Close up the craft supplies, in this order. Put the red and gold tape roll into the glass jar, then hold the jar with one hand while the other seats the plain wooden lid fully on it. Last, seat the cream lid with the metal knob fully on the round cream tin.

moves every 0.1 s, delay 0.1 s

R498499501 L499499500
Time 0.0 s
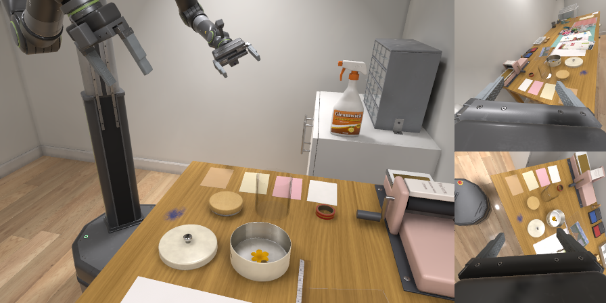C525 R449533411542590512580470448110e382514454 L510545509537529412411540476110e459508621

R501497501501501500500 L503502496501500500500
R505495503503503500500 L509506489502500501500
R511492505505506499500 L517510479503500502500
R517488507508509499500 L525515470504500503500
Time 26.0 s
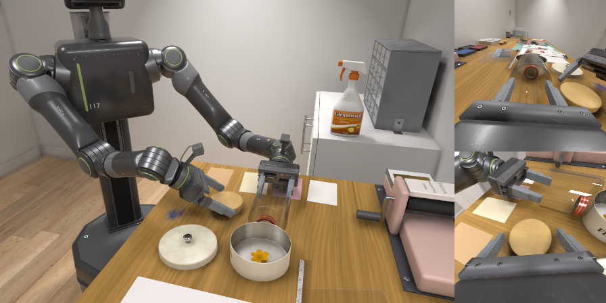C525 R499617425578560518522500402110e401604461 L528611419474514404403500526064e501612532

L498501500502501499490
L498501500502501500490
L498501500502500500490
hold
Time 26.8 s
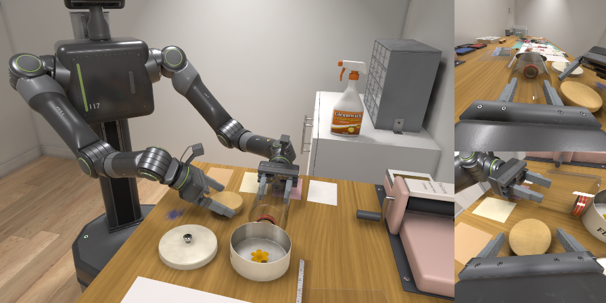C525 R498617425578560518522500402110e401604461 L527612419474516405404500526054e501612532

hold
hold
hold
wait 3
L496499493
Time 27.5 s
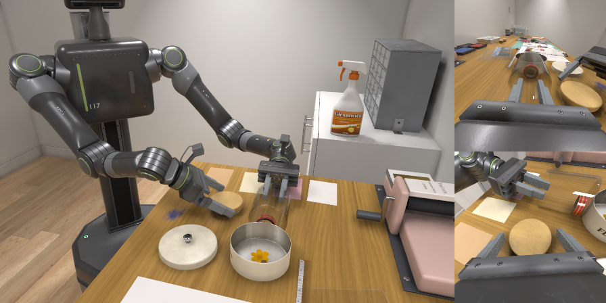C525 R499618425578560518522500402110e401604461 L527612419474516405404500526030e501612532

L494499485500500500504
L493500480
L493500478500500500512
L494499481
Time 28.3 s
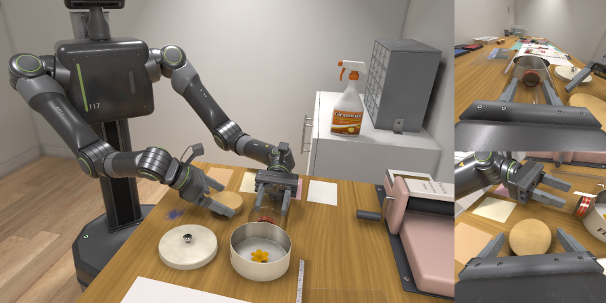C525 R499617425578560518522500402110e401604461 L524612406474515405404500527053e498609520

hold
hold
hold
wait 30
L499492504502500499500
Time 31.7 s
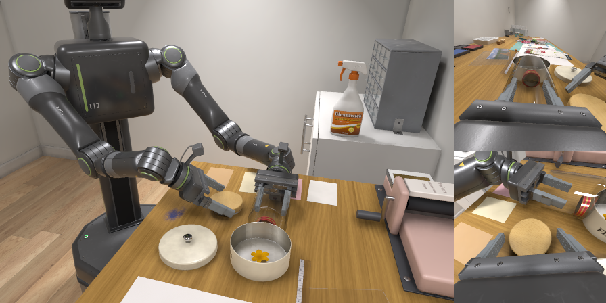C525 R499617425578560518522500402110e401604461 L524612406474515405404500527054e498609520

L500485508505500498500
L500482510509500497500
L500484510513500496500
L500487509516500496500
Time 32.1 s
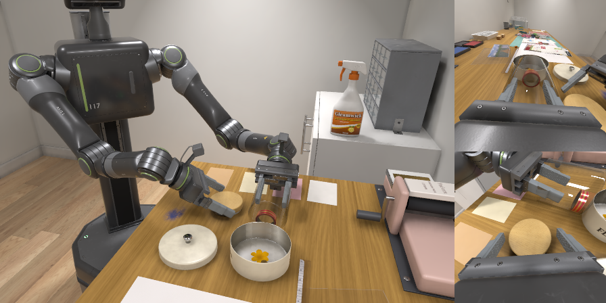C525 R499617425578560518522500402110e401604461 L525608409474527407404500527054e500608522

L501490508517500496500
L501492508517500495500
L501493508517500495500
L500494508517500495500
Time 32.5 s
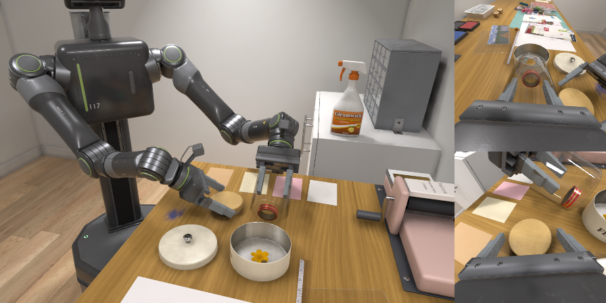C525 R499618425578560518522500402110e401604461 L526605413477552418404500526054e504602519

L500496507517500495500
L500498507517500495500
L500499507518500495500
L500499508518500495500
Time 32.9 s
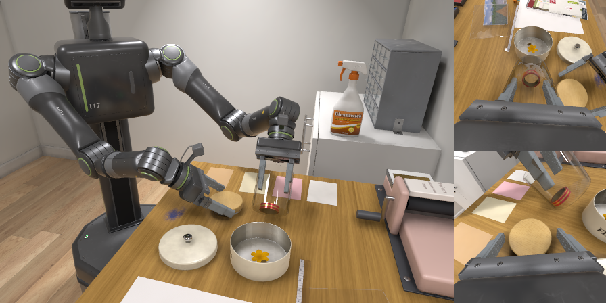C525 R499618425578560518522500402110e401604461 L527604416483574435404500526054e505595511

L500498508517500495500
L500499507517500496500
L501499507517500495500
L500500506517500495500
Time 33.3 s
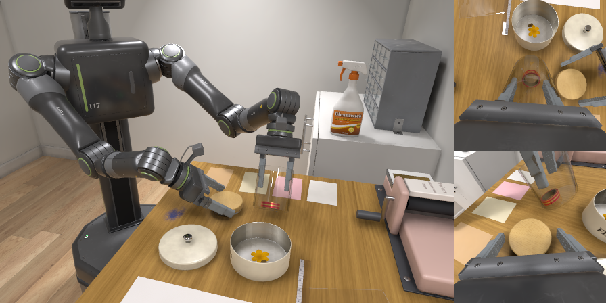C525 R499618425578560518522500402110e401604461 L527605419488590458404500526054e503588502

L499500506517500495500
L500500506517500495500
L500500506516500495500
L499499504513500497500
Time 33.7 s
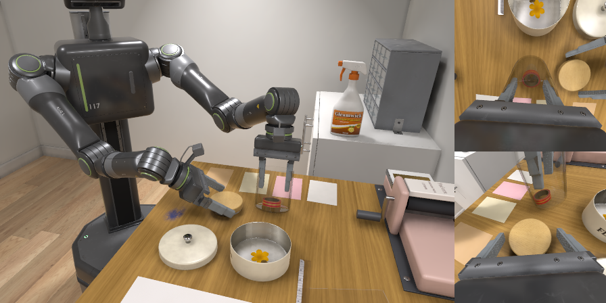C525 R499618425578560518522500402110e401604461 L528606421496599484404500526054e499579492

L499498503509500498500
L499498503
hold
hold
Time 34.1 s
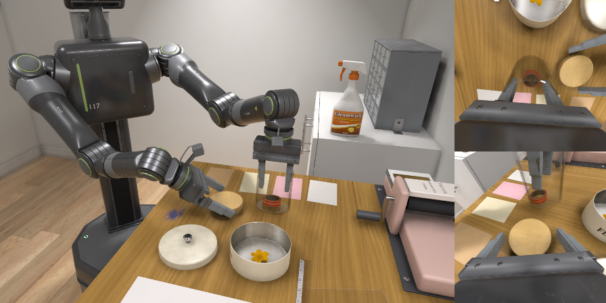C525 R499618425578560518522500402110e401604461 L528606422498600495404500526054e497573487

hold
hold
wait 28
L499501503500500499506
L499505504501500499503
